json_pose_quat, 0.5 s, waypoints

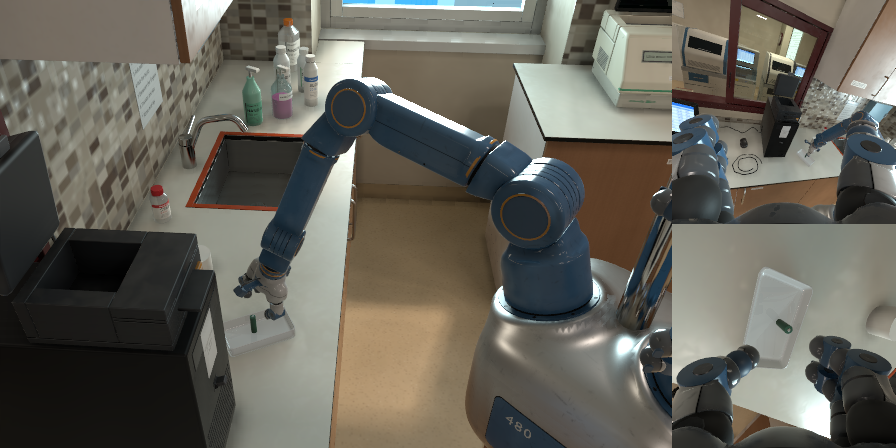R 252 -641 125, 9 -32 -94, -4 -95 32, 45, tips 0 -35 116, 15 33 117, -15 33 117. L 310 97 735, 49 -87 -7, -81 -48 34, 115, tips 0 72 116, 15 -71 117, -15 -71 117. Camera 764 192 1064, -53 -60 -60, -75 66 0
{"right": {"position": [0.252, -0.641, 0.125], "rotation": [0.164, 0.985, -0.012, 0.047], "gripper": 0.045, "thumb": [0.000, -0.035, 0.116], "index": [0.015, 0.033, 0.117], "middle": [-0.015, 0.033, 0.117]}, "left": {"position": [0.310, 0.097, 0.735], "rotation": [0.443, 0.686, -0.254, 0.519], "gripper": 0.115, "thumb": [0.000, 0.072, 0.116], "index": [0.015, -0.071, 0.117], "middle": [-0.015, -0.071, 0.117]}}

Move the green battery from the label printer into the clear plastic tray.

{"right": {"position": [0.235, -0.606, 0.185], "rotation": [0.248, 0.964, -0.018, 0.090], "gripper": 0.046, "middle": [-0.015, 0.034, 0.117]}, "left": {"position": [0.309, 0.096, 0.735], "rotation": [0.442, 0.686, -0.254, 0.519]}}
